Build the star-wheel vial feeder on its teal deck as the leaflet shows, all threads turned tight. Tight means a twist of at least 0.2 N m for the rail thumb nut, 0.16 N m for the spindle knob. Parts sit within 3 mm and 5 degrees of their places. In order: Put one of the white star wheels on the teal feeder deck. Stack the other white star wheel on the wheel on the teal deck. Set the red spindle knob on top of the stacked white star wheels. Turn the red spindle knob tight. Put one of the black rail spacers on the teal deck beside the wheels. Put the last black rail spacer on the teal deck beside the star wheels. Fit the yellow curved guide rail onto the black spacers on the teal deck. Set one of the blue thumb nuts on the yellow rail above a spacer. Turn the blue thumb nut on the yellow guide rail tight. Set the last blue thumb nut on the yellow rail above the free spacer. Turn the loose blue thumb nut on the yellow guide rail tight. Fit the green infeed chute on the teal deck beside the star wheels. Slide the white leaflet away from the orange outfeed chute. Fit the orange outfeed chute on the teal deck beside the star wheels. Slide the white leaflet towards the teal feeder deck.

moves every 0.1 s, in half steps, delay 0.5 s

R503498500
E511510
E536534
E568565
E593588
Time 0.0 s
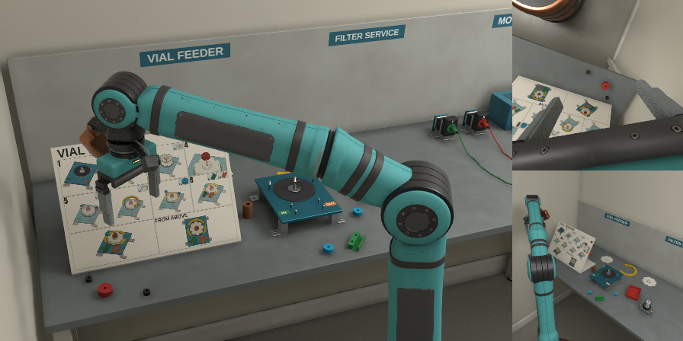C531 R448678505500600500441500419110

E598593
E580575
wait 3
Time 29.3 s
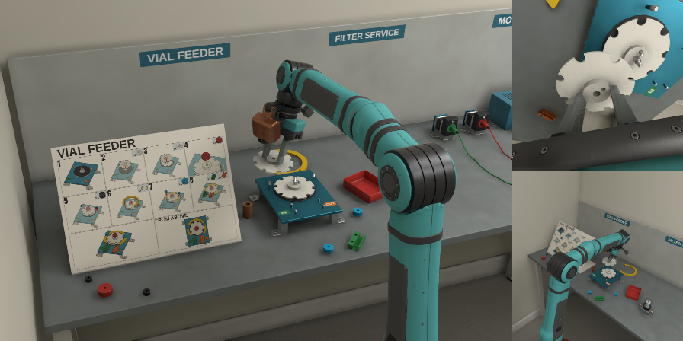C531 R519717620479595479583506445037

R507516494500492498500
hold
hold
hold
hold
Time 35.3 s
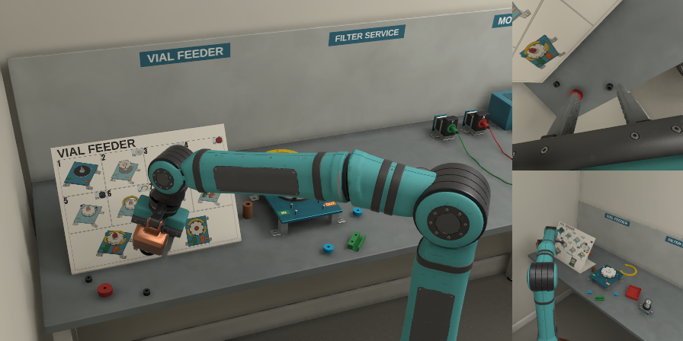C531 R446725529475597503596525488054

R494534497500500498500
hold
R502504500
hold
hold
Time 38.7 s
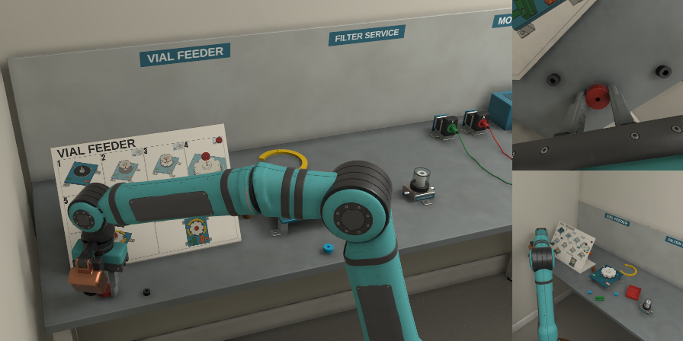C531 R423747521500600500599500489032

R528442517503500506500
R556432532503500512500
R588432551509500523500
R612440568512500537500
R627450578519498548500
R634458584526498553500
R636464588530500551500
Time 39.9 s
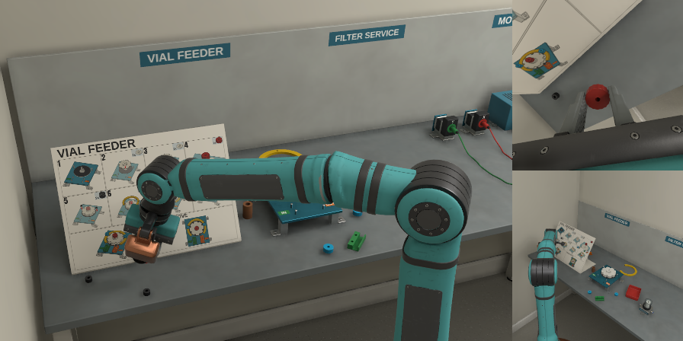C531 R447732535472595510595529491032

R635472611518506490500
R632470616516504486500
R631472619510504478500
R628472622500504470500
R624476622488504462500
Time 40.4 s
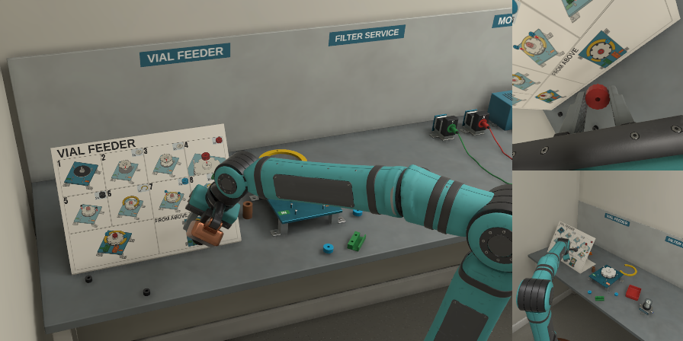C531 R474726554454584527588548498032

R622478624476504456500
R620476623465502452500
R617476623459500455500
R613480619456500460500
R606488615460500468500
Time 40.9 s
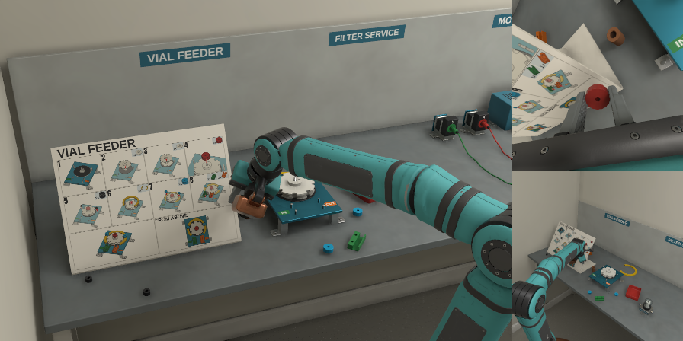C531 R499720577465587534593538499032

R592504599469500476500
R573520580479500485500
R548532553
R526536528
R511526511
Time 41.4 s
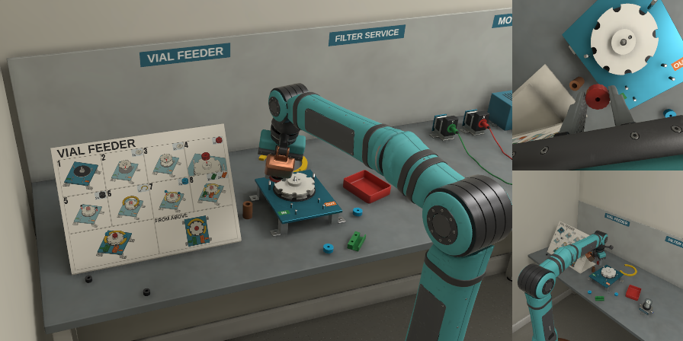C531 R522716600491599512599510494032

R502514502500500498500
hold
R500500498
hold
hold
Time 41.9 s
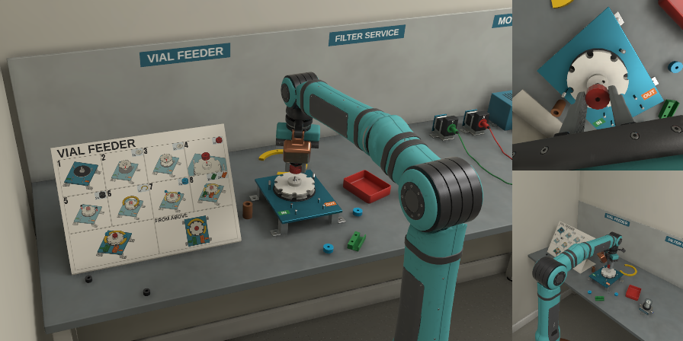C531 R533721613499600500600501493032

hold
hold
R498496494
hold
hold
R500498496
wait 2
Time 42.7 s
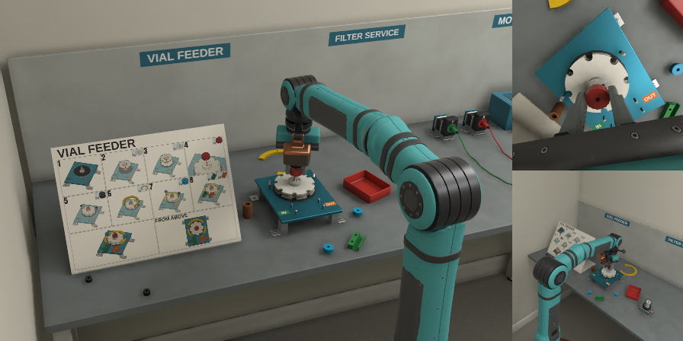C531 R534722614500600500600500493032

R500500498
R500504498
R500508498
R502510496
R502510496
R502510496
R500508498
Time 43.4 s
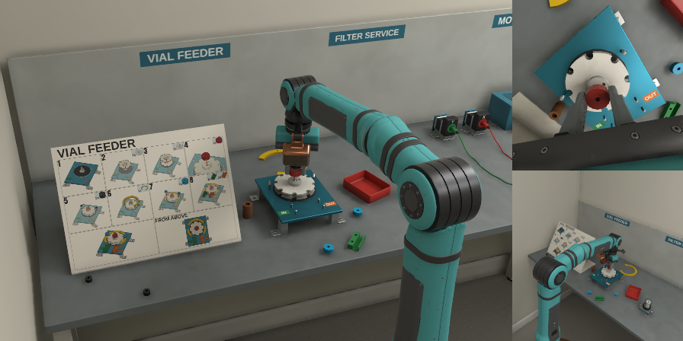C531 R533723613500600500600500493032

hold
R500502496498500500500
hold
hold
R500500496500544500500
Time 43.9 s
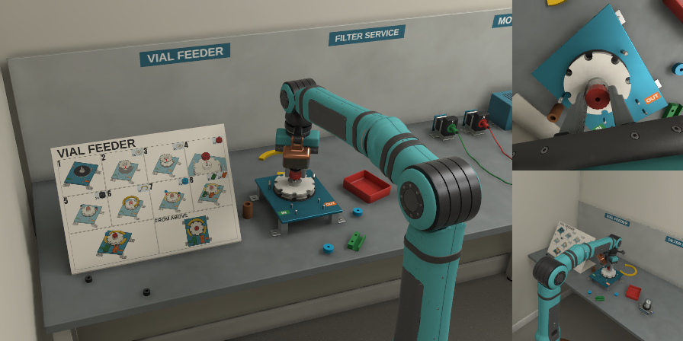C531 R533725613500600500600500493032

R500500496500588500500
R500500496500624500500
R501500498500638500500
R501500497500642500500
R501498497500644500500
R500498497500646500500
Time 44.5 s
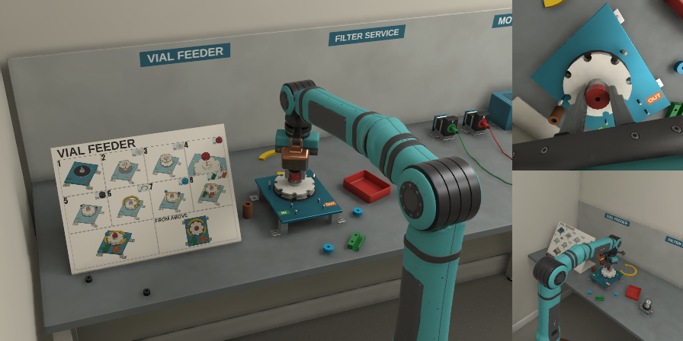C531 R533726613500600500599500484032

R499498497500646500500
R499498497500644500500
R500498498500644500500
R500498498500644500500
R500498498500644500500
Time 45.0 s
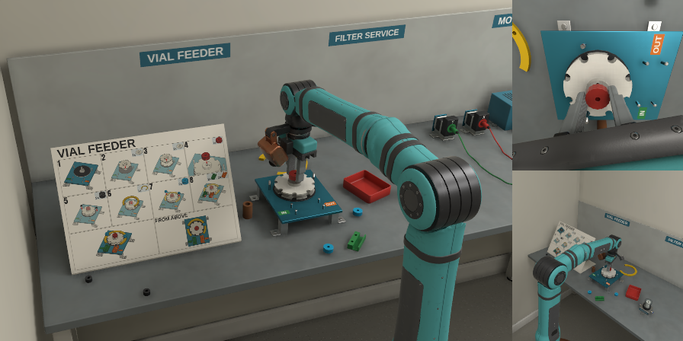C531 R533726613500600500547500412032

R501498497500644500500
R501498497500642500500
R500498497500642500500
R499498497500644500500
R501498498500644500500
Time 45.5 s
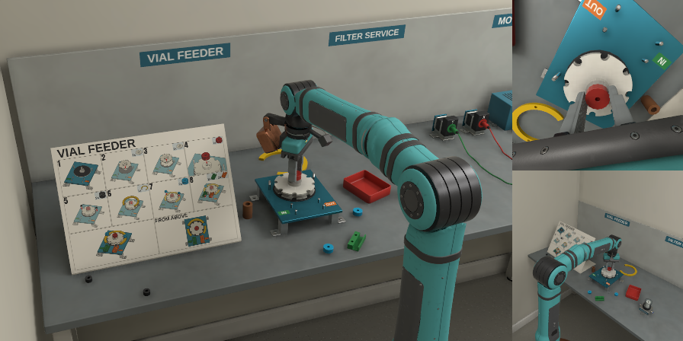C531 R533726613500600500452500412032

R500498498500644500500
R500498498500644500500
R502498498500644500500
R501498497500644500500
R501498497500644500500
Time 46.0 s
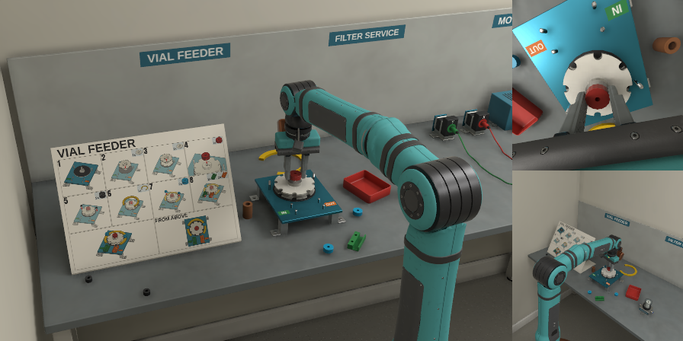C531 R533726613500600500400500491032

R500498497500644500500
R499498497500644500500
R501498498500644500500
R501498496500642500500
R500498496500642500500
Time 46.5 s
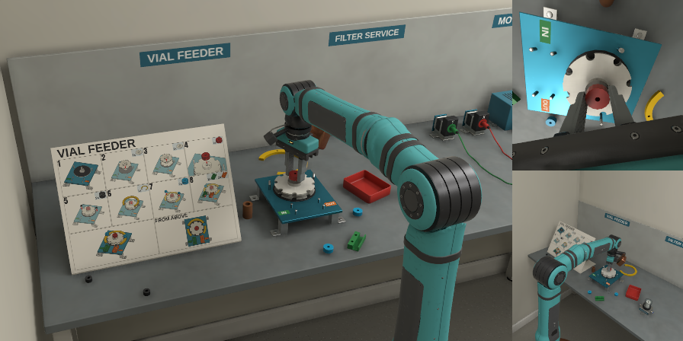C531 R533726613500600500437500578032

R502498498500638500500
R501498497500614500500
R501498497500584500510
R500498497500548500509
hold
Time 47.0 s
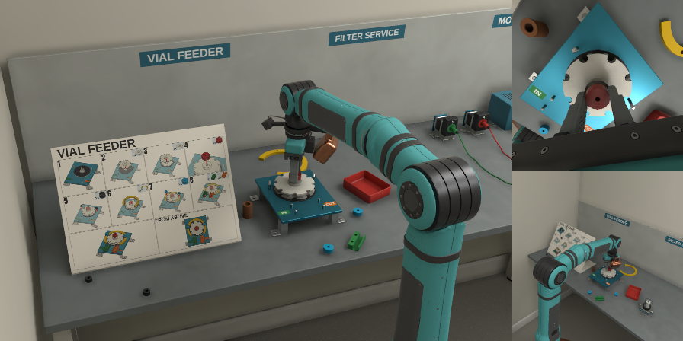C531 R533726613500600500529500596032

hold
hold
hold
R502498497500454500500
R502498497500410500500
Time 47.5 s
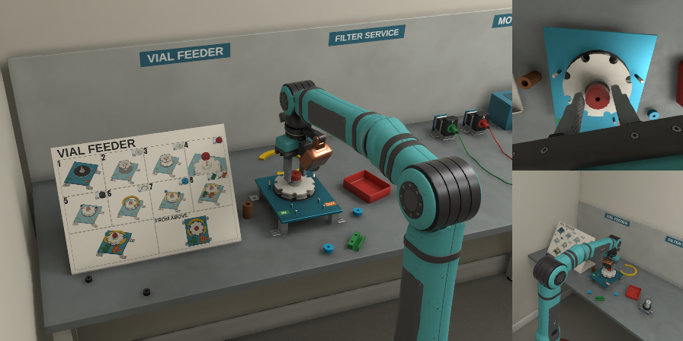C531 R533726613500600500581500559041

R501498498500372500500
R500496497500358500500
R499496498500352500500
R501496497500350500500
R500498498502350500500
